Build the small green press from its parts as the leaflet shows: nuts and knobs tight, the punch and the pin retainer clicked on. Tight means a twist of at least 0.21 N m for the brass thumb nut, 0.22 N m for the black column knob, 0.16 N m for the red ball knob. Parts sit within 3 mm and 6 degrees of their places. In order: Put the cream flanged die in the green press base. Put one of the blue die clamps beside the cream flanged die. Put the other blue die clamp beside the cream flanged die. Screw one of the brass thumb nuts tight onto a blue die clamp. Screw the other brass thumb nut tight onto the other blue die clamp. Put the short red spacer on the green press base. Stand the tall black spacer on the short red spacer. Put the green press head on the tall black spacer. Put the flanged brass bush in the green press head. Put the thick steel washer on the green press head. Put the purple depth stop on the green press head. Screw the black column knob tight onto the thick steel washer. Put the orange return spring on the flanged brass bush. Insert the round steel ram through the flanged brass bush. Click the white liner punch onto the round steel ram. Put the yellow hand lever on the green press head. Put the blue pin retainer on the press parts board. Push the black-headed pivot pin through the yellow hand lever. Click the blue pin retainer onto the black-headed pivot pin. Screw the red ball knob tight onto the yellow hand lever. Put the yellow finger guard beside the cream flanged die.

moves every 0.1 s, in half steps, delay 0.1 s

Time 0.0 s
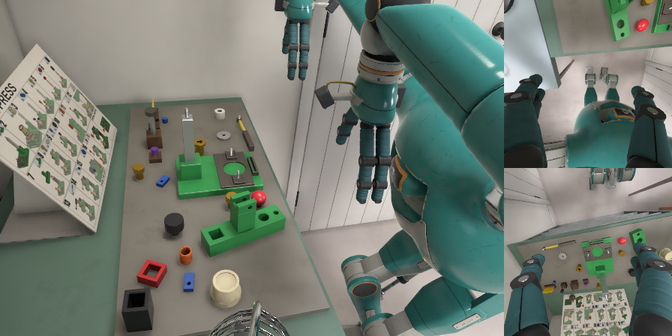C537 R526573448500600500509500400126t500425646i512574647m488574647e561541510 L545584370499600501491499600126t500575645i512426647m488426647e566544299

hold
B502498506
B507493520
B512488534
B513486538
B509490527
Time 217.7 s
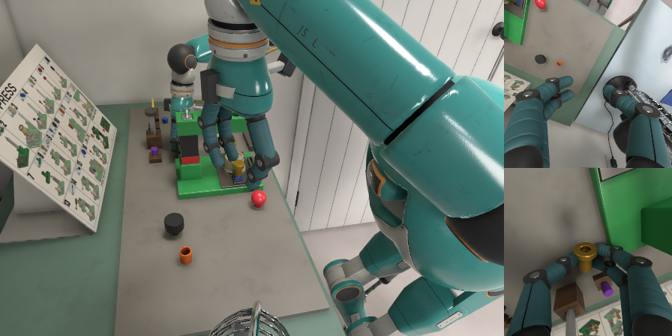C537 R460640455496598480495480402019t500479645i512520646m488512646e519577515 L500568343503600501561500420043t500531645i512470647m488471646e552544302

Rm500491497
Ri500490497
Rt500512496
hold
Rt500513496
Rt500513495i500489497m500490496
Rt500514495
hold
Ri500488496
Rm500489496
Rt500515494
hold
Ri500487496
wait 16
R500482502498502498500
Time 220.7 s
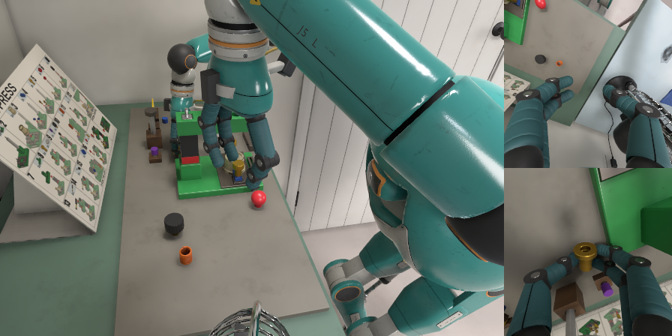C537 R460640455496598480495480402019t500480645i512519646m488512646e519577515 L500568343503600501561500420043t500531645i512470647m488471646e552544302

R500464504498508496500
R500466506495522490500
R502480508493538482500
R505490510491550476500
R505494510491554474500
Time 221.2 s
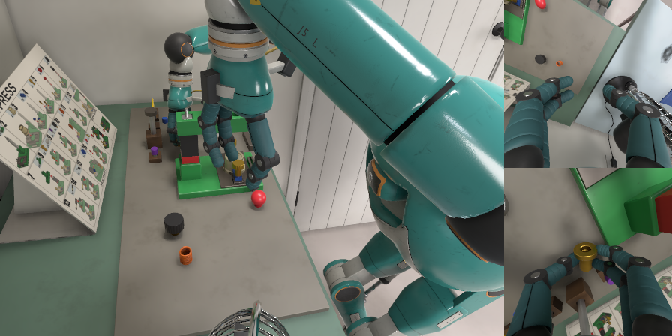C537 R460634457501597476473477407019t500480645i512519646m488512646e520575515 L500568343503600501561500420043t500531645i512470647m488471646e552544302

R507494512491554474500
R507494510489556475500
R507494510489556475500e509498510
R505494510489554475500e511492509
R505494510488554473500
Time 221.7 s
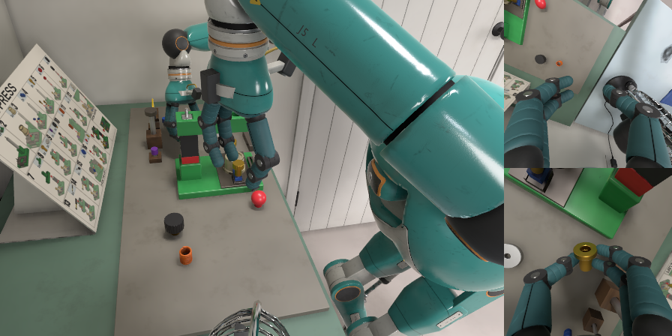C537 R462633459509593464426482435019t500480645i512519646m488512646e521576517 L500568343503600501561500420043t500531645i512470647m488471646e552544302

R507496512486554473500
R507498512479550475500
R505498512471546478500
R503502512461540480500
R503504512455534484500
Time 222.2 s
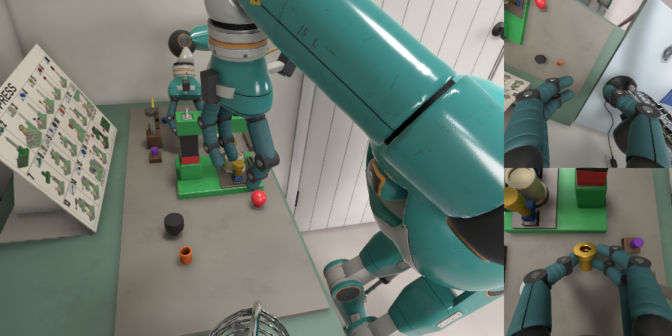C537 R463631462509581442403495478019t500480645i512519646m488512646e526576522 L500568343503600501561500420043t500531645i512470647m488471646e553544302

R501506510455526490500
R500506508460518496500
R498506504462514498500
R498506502468512498500e515538517
R500504502476508499500e517554517 Le500502500
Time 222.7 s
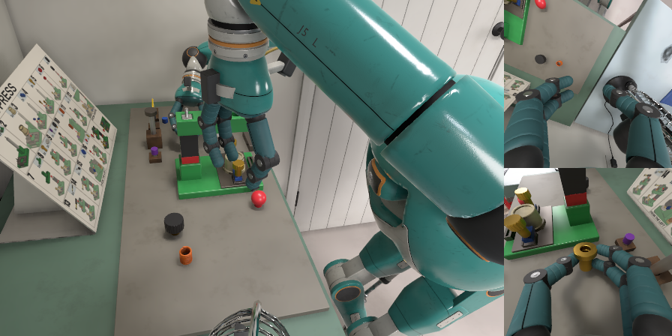C537 R463632463500553415400498499019t500480645i512519646m488512646e533581529 L500568343502600501561500420043t500531645i512470647m488471646e553544302

R502504504480506499500e517556515 Le500500500
R500502504482506499500e519552513
R500504502482506499500e515550509
R498508504480506499500e516550507
R498516504480508499500e514554505
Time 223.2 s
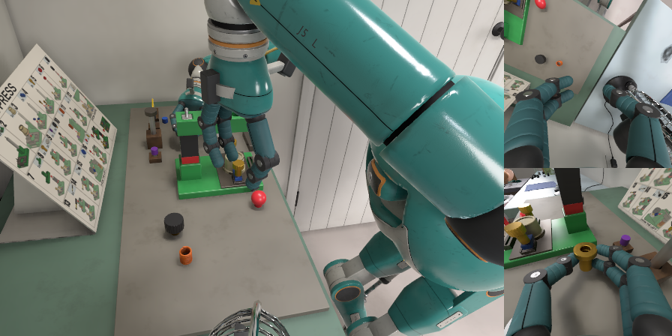C537 R463633464495537407400500506019t500480645i512519646m488512646e537595532 L500568343502600501561500420043t500531645i512470647m488471646e552544302

R500524502484506499500i500487495m500490496e514548503
R500520500e508536500
R500514500
hold
hold
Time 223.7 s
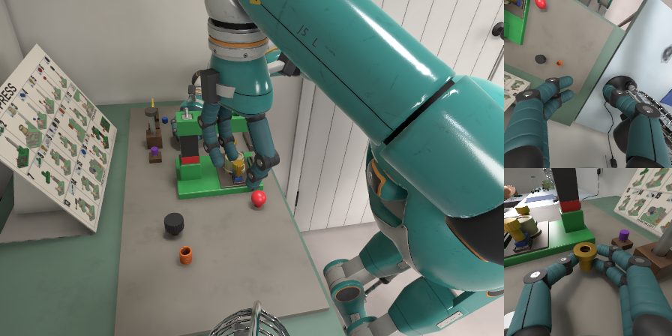C537 R463637464492528405400501509019t500480645i512519646m488512646e540605533 L500568343502600501561500420043t500531645i512470647m488471646e552544302

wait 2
R500502498
R500504498e504510500
R500506500e506514500
R500508502e502516498
R500506500e502514498
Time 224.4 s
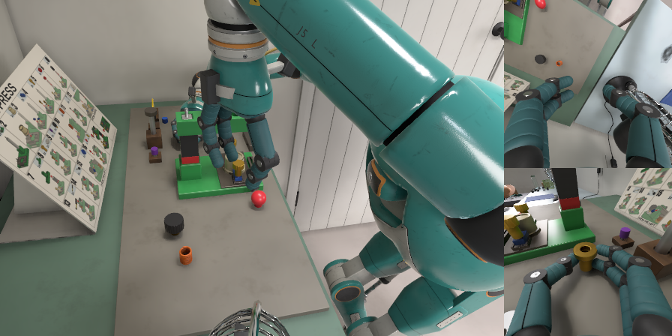C537 R463639464492529405400501509019t500480645i512519646m488512646e540607533 L500568343503600501561500420043t500531645i512470647m488471646e552544302

Re502516498
R500502500
R500502500
R500502500e502512498
R500504500e504518498
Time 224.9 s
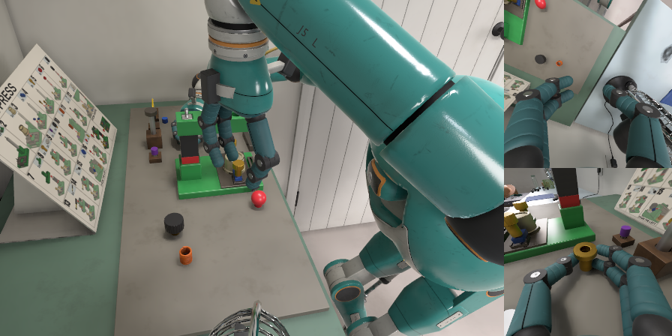C537 R463639464492529405400501509019t500480645i512519646m488512646e540610532 L500568343503600501561500420043t500531645i512470647m488471646e552544302

R500506500e504516498
Re504514498
R500498500500500500500e498498500
Re498490502
hold
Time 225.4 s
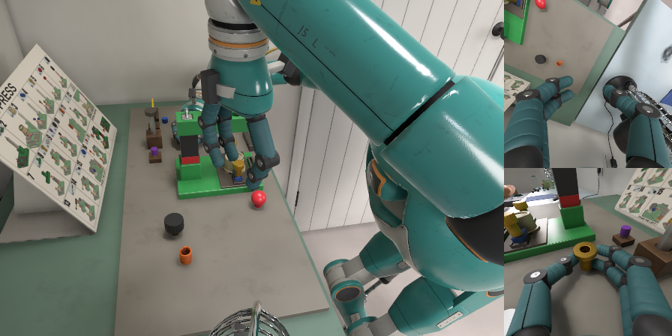C537 R463640464492528404400501509019t500480645i512519646m488512646e541613532 L500568343503600501561500420043t500531645i512470647m488471646e552544302

hold
R500500500
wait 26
Rt500513495i500489496m500492497
Rt500505499i500496499m500497499
Rt500499500i500501500m500501500
Rt500498500i500502500m500502500e502510498
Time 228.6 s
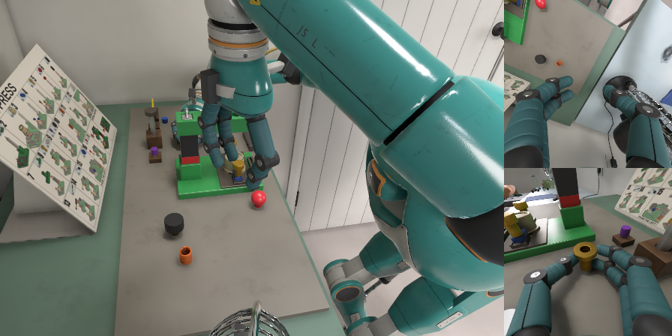C537 R463639464492528404400501509020t500479645i512519646m488512646e541612532 L500568343503600501561500420043t500531645i512470647m488471646e552544302

Rt500497500i500503500m500503500
Rt500496500i500504500m500504500
Rt500488500i500511500m500517500
Rt500481499i500514500m500520500
Rt500487500m500517500
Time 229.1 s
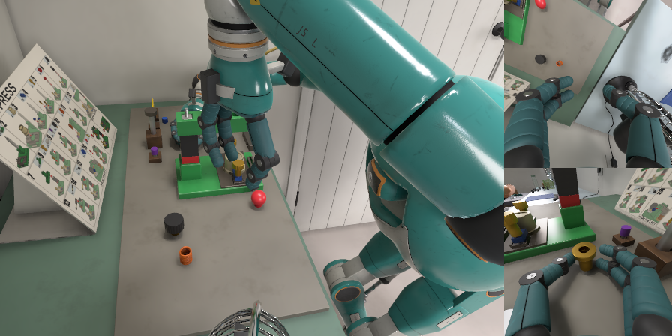C537 R463640464492528404400501509037t500470645i512527646m488522646e541614532 L500568343503600501561500420043t500531645i512470647m488471646e552544302

Rt500496500m500510500
hold
hold
hold
Re502512498
hold
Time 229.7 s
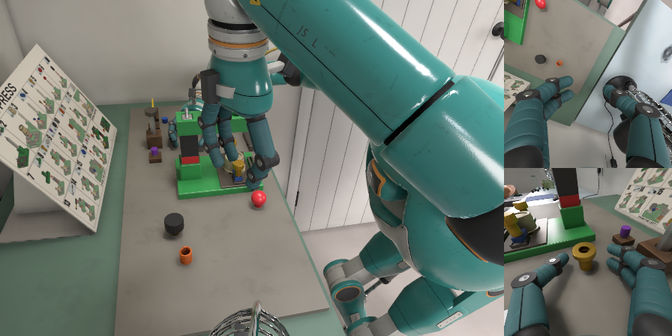C537 R463639464492528404400501509056t500463645i512536646m488536646e541614532 L500568343503600501561500420043t500531645i512470647m488471646e552544302

Re504518496
hold
hold
R500498500e502512498
R500484500e504514498
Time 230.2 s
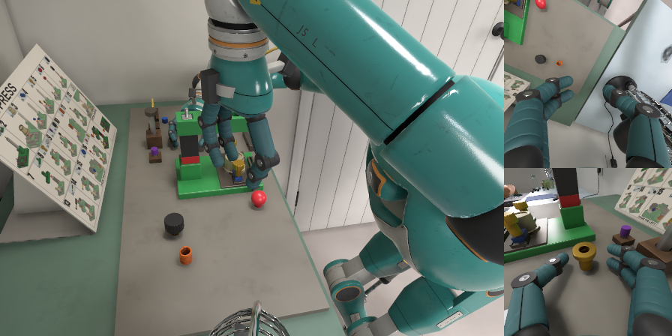C537 R463640464492528404400501509056t500463645i512536646m488536646e541617531 L500568343503600501561500420043t500531645i512470647m488471646e552544302

R500468504e502508498
R500450506504496502500e496494498
R502446506510490501500
R502456504524480505500
R504472502536470506500
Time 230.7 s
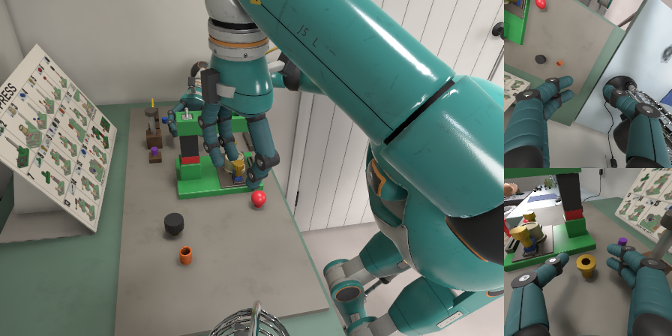C537 R463630465495532405400500506056t500463645i512536646m488536646e540616531 L500568343503600501561500420043t500531645i512470647m488471646e552544302

R504480500542464508500
R504480498544462508500e440446465
R504482498545460512500e446450463
R504484498543460514500e450458461
R504488496537458518500
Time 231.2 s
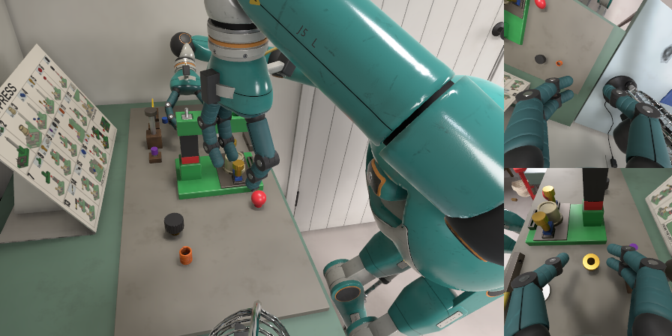C537 R465625466518564426404495472056t500463645i512536646m488536646e526603523 L500568343503600501561499420043t500531645i512470647m488471646e552544302

R502490494533454520500
R500492492529452522500e468464468
R498494492523450523500e477454475
R498494496519450525500e487458485
R498498494516450527500e489464489
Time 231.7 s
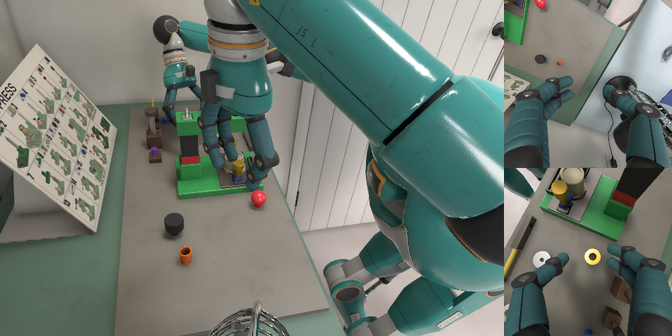C537 R466623465528586458426492434056t500463645i512536646m488536646e517593514 L500568343503600501561499420043t500531645i512470647m488471646e552544302

R498498494516450527500
R496498494516448527500e498478494
R496498494515448525500
R498498494515450525500
R500500494515452525500
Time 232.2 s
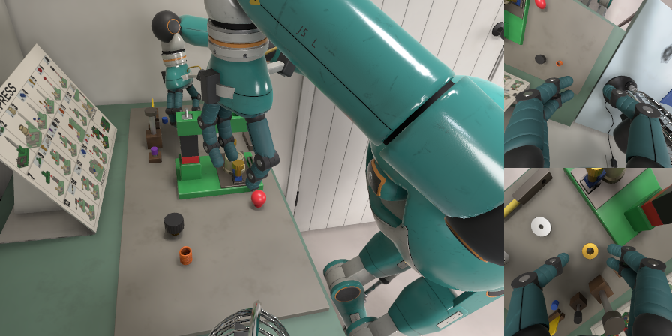C537 R464623464518597483467490406056t500463645i512536646m488536646e515586512 L500568343503600501561500420043t500531645i512470647m488471646e552544302

R498500496513456523500
R498500498511464519500
R500500498507474514500
R500500498504484508500
R500500498502490504500
